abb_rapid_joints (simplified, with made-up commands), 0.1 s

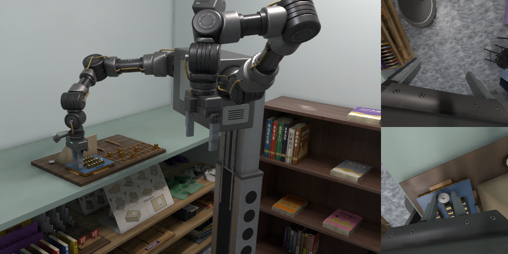R joints 86 38 -115 92 -63 -4 -53, 519 -316 55, 0 0 -100, 28 -96 0, 33. L joints -9 130 13 113 -74 36 126, 383 505 420, 0 0 -100, 0 100 0, 110. Torso joints 840. Base. Camera 888 1362 762, -46 -84 -30, -88 47 4
T_ROB_R: MoveAbsJ [85.9,38.0,-115.0,92.0,-62.8,-4.0,-52.5], v10, fine, tool0;
T_ROB_R: g_MoveTo 32.7;
T_ROB_L: MoveAbsJ [-8.9,129.8,13.0,112.7,-73.7,36.2,125.9], v10, fine, tool0;
T_ROB_L: g_MoveTo 110.0;
Set_torso [839.6];
Set_base [0.0,0.0,0.0];

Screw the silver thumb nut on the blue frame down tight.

T_ROB_R: MoveAbsJ [87.0,37.6,-117.0,92.4,-61.5,-3.4,-66.5], v80, fine, tool0;
T_ROB_L: MoveAbsJ [-8.9,129.8,12.9,112.6,-73.8,36.2,125.8], v10, fine, tool0;
